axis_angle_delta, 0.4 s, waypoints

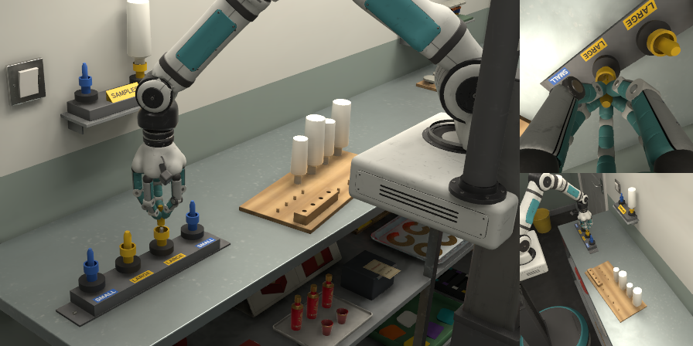R 532 322 130, -1 -1 -100, 100 0 -1, 9, tips 0 -12 146, 12 -4 147, 7 10 147, -8 10 146, -12 -4 146. Base. Camera -490 1265 865, 57 -70 -42, -76 -64 4

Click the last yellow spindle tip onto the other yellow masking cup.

position: 0.0 -0.1 -0.1; rotation: 0.85 -0.49 0.18 0.2; gripper: 1.0; thumb: 0.0 2.0 -1.3; index: -2.8 0.9 -2.2; middle: -1.7 -2.4 -2.2; ring: 1.7 -2.3 -2.1; little: 2.7 0.9 -2.1
